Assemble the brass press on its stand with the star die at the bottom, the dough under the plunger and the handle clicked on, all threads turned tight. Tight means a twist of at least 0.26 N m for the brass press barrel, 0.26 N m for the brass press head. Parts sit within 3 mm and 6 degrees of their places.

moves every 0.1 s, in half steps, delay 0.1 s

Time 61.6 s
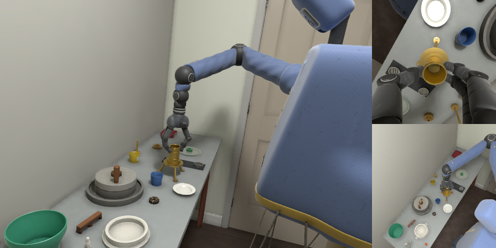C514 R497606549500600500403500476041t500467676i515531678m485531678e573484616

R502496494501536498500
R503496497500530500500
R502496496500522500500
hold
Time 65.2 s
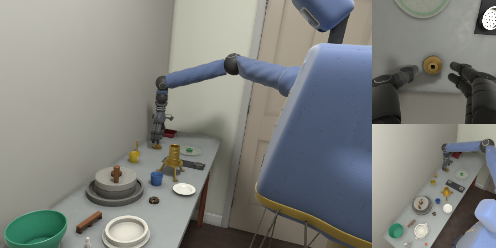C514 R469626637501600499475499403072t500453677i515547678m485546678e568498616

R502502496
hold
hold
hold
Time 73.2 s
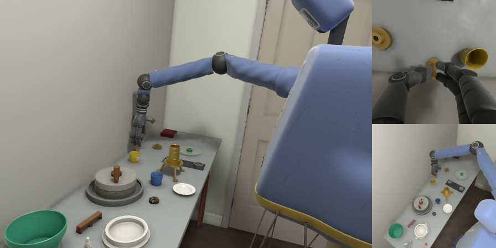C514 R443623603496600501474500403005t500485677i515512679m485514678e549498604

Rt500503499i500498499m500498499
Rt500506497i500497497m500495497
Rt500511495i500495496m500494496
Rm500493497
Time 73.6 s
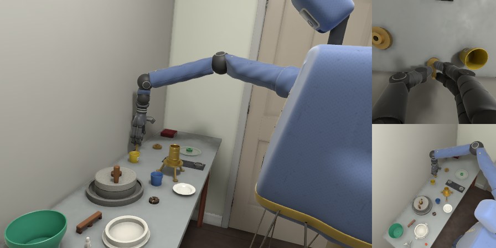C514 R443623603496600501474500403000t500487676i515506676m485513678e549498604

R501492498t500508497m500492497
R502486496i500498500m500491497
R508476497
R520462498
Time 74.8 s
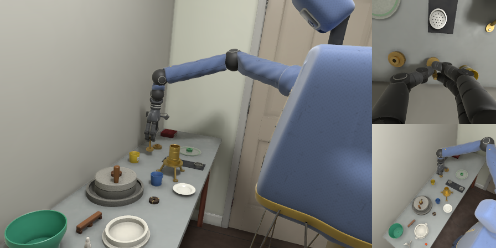C514 R462617603496600501474500403000t500489676i515503675m485514678e567492614

R503516497
R502504496
hold
hold
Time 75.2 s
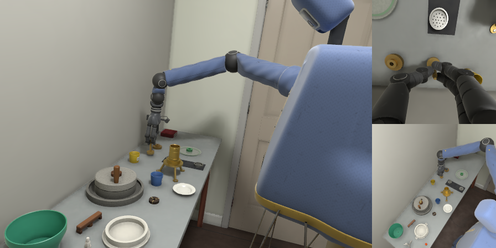C514 R463620603496600501474500403000t500488676i515503675m485513678e567494615

hold
R503500499499500502500
R504504500496500505500
R504508502496500505500
R506508502496500505500
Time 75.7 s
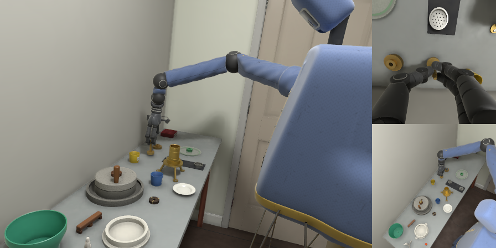C514 R463621604494600499474498403000t500488676i515503675m485513678e570496616

R503506499496500505500
R503504499496500505500
R503500499
R503498499
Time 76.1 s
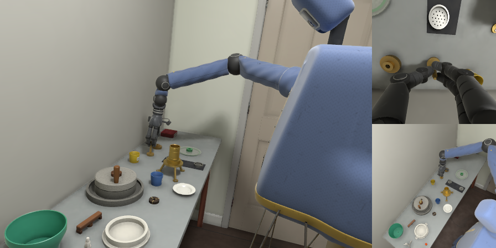C514 R464623604491600496474494403000t500488676i515503675m485513678e573498618

hold
hold
R501498498t500503499m500495498
Rt500499500i500499500m500499500
Rt500498500i500502500m500501500
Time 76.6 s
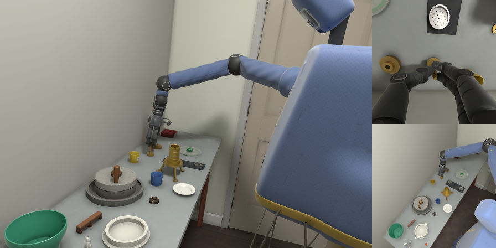C514 R464623604491600496475494403000t500488676i515503675m485514678e573498618

R501498498500498500500t500497500i500503500m500503500
R499498497501498498500t500496500i500505500m500504500
R500496496502498494500t500492500i500512501m500508499
R500488496503498493500t500484500i500521502m500515499
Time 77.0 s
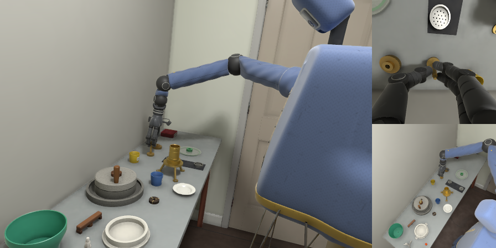C514 R464623604492600496475495403005t500484676i515507675m485517678e572498618

R501478498503500493500t500478500i500528502m500521499
R500460500504500495500t500473501i500530502m500526501
R502446505504500495500i500523501m500518501
R503440519502496494500t500489500m500510500e486466487
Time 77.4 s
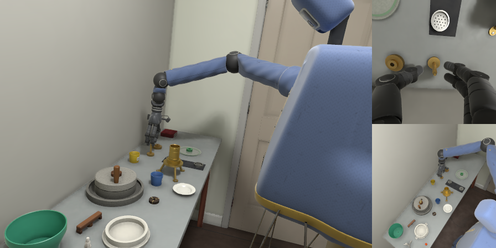C514 R464618605496600499476498403057t500459677i515537678m485540678e569495616

R504446532503490493500
R506464548502484494500
R509490560501478498500
R511514576500472500500i500501500
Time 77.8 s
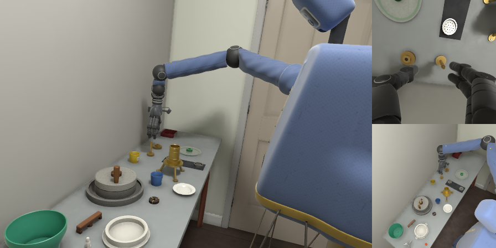C514 R465609615500600500487500401071t500452676i515546678m485546678e569488614

R512532585500470500500
R512544581502470501500e489524500
R511550572502472501500e486528498
R508550553502480501500e485542500
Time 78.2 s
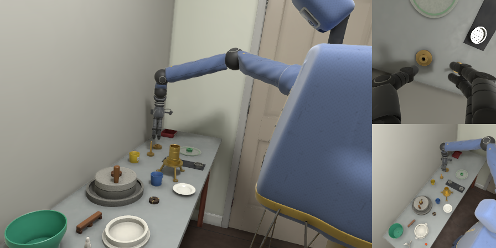C514 R467617631500600499506499400071t500452676i515546678m485546678e569490615

R506546533e493556506
R505536515e500548506
R504522506e493534501
R503508499502500501500
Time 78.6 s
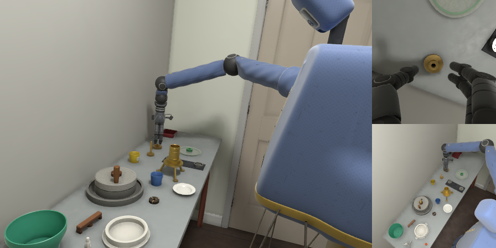C514 R468626638500600499513499401071t500452676i515546678m485546678e568498616

R500498496
hold
hold
R501502498
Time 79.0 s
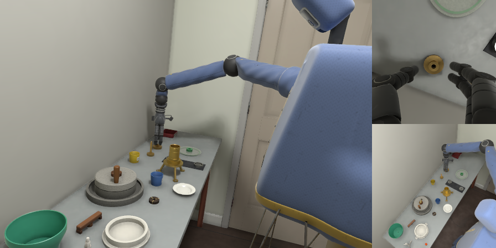C514 R468627638500600500513500401071t500452676i515546678m485546678e568500616

R500510500
R500522500
R501528498
R503530497
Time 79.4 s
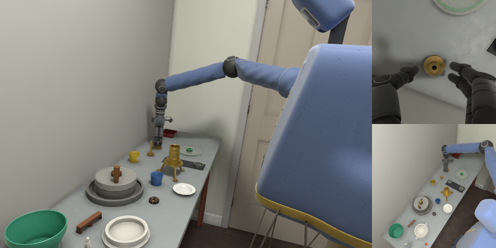C514 R468632638500600500513500401071t500452676i515546678m485546678e567503616

R501524498
R501516498
R502508496
R502502496
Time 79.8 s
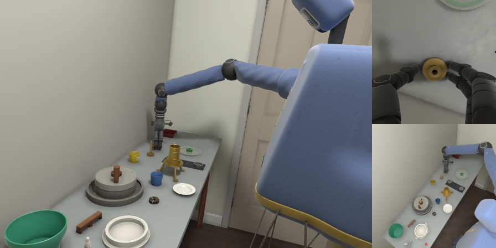C514 R468636638500600500513500401071t500452676i515546678m485546678e566505616

hold
hold
Rt500505500i500495500m500495500
hold
Rt500505500m500495500
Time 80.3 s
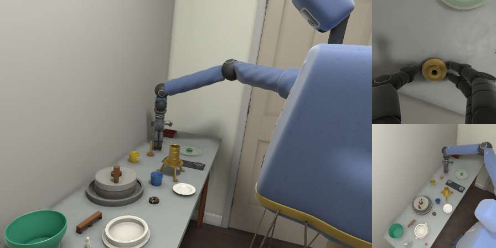C514 R468636638500600500513500401068t500454677i515545678m485544678e566506616

Rt500505500i500495500m500495500
Rt500505500i500495500m500495500
Rt500505500i500495500m500495500
Rt500505500i500495500m500495500
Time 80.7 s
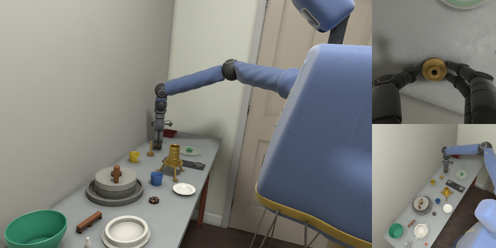C514 R468636638500600500513500401056t500461677i515540678m485538678e566506616

Rt500499500i500495500m500495500
Rt500499500i500495500m500500499
Rt500506499i500496499m500496499
Rt500520495i500489497m500488497
Rt500531490i500480495m500479495
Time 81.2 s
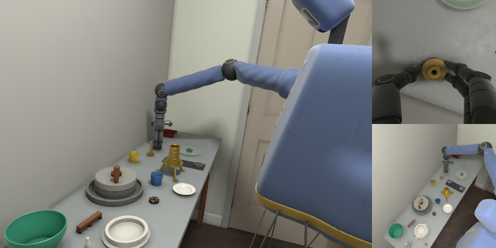C514 R468636638500600500513500401054t500460677i515537678m485536678e566506616

R502492496t500533488i500476493m500475493
R502482496i500475493m500474493
R500462496i500474493
R499440493
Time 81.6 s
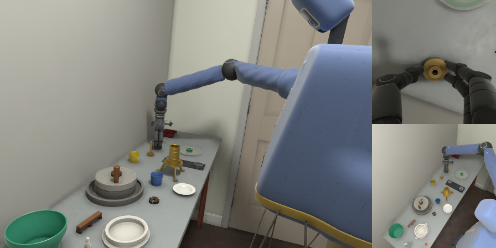C514 R468635638500600500513500401049t500465676i515537678m485535678e567505616

R498420484500494500500e500460496
R496404472500484500500e499446493
R492408453500478500500e496446490
R487426432501476498500
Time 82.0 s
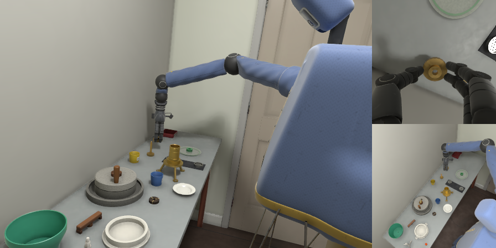C514 R467618634499600500520500402049t500465676i515536678m485535678e570492616

R484452413501474498500
R481472401500472500500
R483488402498476499500
R484498413498486499500e470496483
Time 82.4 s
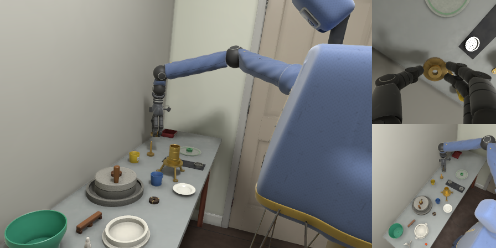C514 R464610618499600501536501407049t500465676i515536678m485535678e568487614

R490504437498494499500
R496508464
R499510482
hold
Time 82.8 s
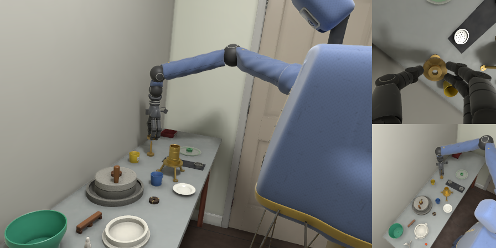C514 R462611605500600500543500410049t500465676i515536678m485535678e564486611

hold
hold
hold
R501504498
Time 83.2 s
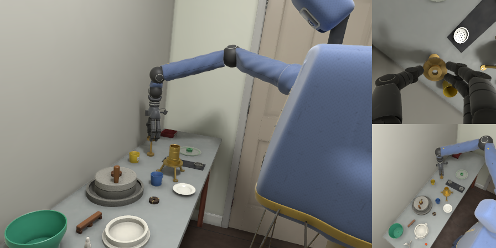C514 R462612604500600500543500410049t500465676i515536678m485535678e564487611

R498514499
R499520497
R499520497
R502522496
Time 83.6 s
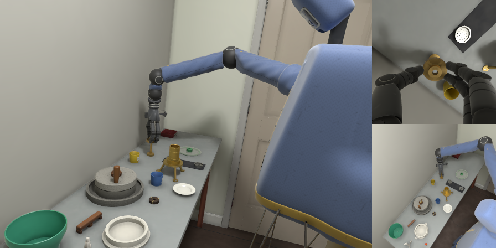C514 R461616605500600500543500410049t500465676i515536678m485535678e563490611

R503522497
R502526496
R501530498
R501540498
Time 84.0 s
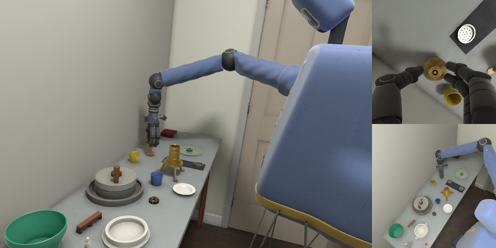C514 R461623605500600500543500410049t500465676i515536678m485535678e562494612

R501546498
R501546498
R502544496e486530496
R502532496e487518495
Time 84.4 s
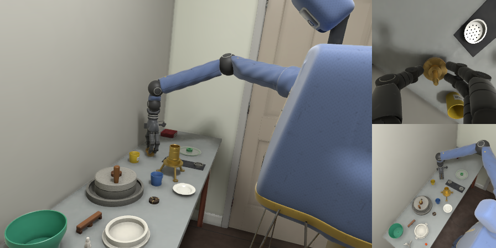C514 R461633605500600499543499410049t500465676i515536678m485535678e560500611

R502518496e491516496
R502506496
hold
hold
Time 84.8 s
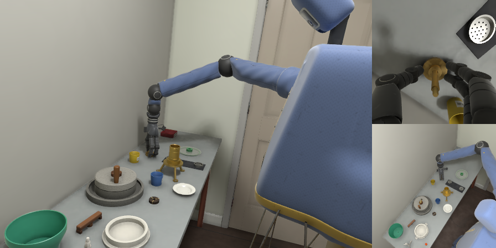C514 R461636605500600500543500410049t500465676i515536678m485535678e559501611

R501498498500498500500t500524493i500480495m500481495
Rt500508498i500493499m500493499
Rt500499500i500501500m500501500
R501498498502498501500t500498500i500502500m500502500
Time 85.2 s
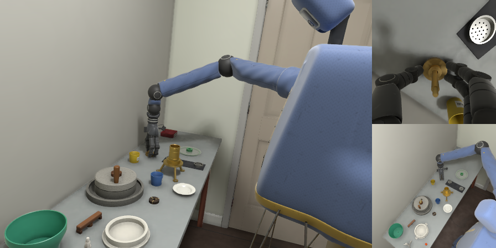C514 R461636605500600499543500410050t500463676i515537678m485535678e559501611

Rt500498500i500504500m500503500
R502496496500498500500t500497500i500504500m500504500
R502486496t500495500i500504500m500505500
R501474498t500495500
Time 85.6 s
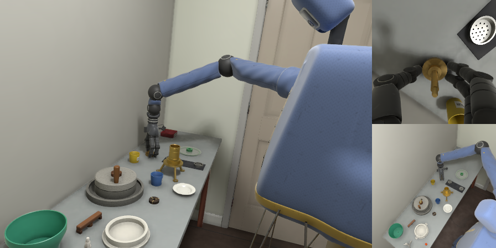C514 R461635605500600500545500411059t500459676i515541678m485540678e559500611

R501452498t500497500i500501500
R501430498
R500406496
R499394491501498498500e507446494
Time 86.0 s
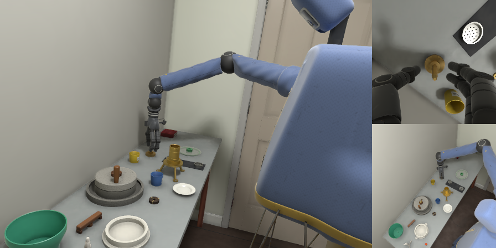C514 R461622605499600500545500410063t500456676i515542678m485542678e562493612

R496388479501496498500e501438487
R492392462500494500500e496440483
R490406437501490498500
R487422418501490498500
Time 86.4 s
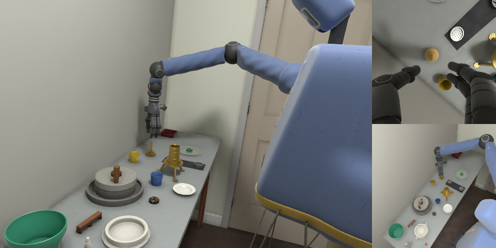C514 R460600597499600500549500413063t500456676i515542678m485542678e563480609

R485448402501488498500
R483468391498488499500
R483486386498488499500e455492468
R481494386498488499500
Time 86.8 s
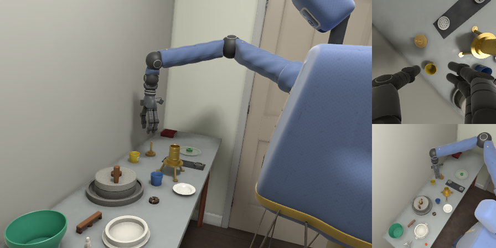C514 R457593578500600500555500417063t500456676i515542678m485542678e559475605

R482496384500486500500
R482496382500486500500
R482494384498488499500e446498458
R483496386498488499500e444498453
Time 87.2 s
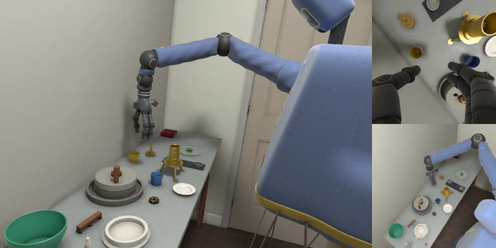C514 R452592551500600500564500423063t500456676i515542678m485542678e545473595

R482496384500488500500e445500451
R482496382500488500500e444504448
R482494384500488500500e444504446
R483496386498486499500e447504445
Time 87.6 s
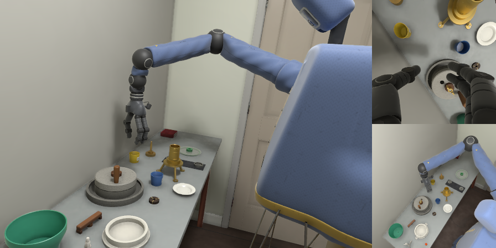C514 R448592527500600501570500429063t500456676i515542678m485542678e533472583

R481496386497486501500e447504441
R481496386499488502500e446504436
R482496384500488500500e446504432
R482496384500488500500e448506428
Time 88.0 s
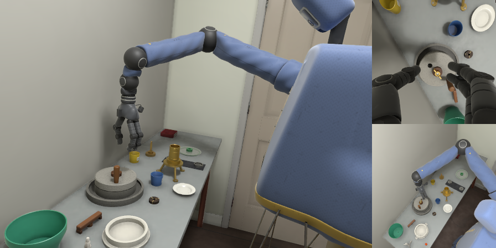C514 R444592505500600500576500435063t500456676i515542678m485542678e525472573

R482496384500488500500e450506427
R483496385500486500500e452506423
R483494385499486502500e455504420
R483496385499488502500e457506417
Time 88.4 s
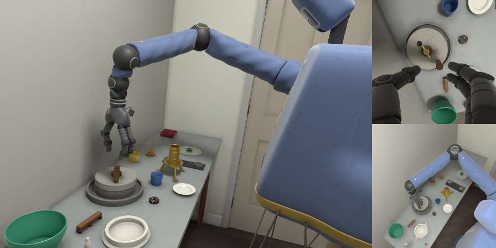C514 R439591478500600500583500444063t500456676i515542678m485542678e511472552

R481498386500488500500e458508413
R481502386498488499500e459512411
R481514386497488501500
R483530391499488502500
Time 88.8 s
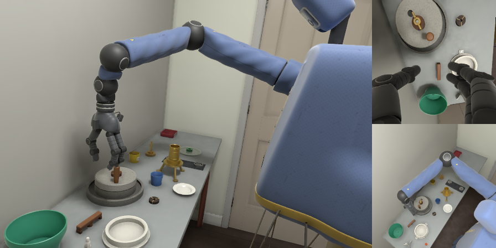C514 R435592454500600500587500452063t500456676i515542678m485542678e503474532

R487554408499490502500
R491576424499492502500
R493592449499494502500
R497600471499496502500
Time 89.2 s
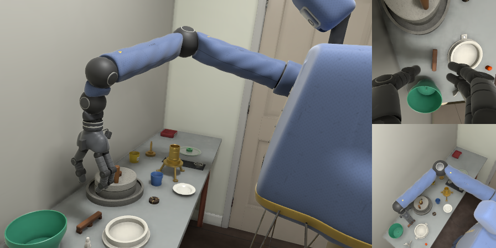C514 R432608438501600500590500457063t500456676i515542678m485542678e496485517

R500592489499498502500e485560483
R503576497
R504548502
R504528502
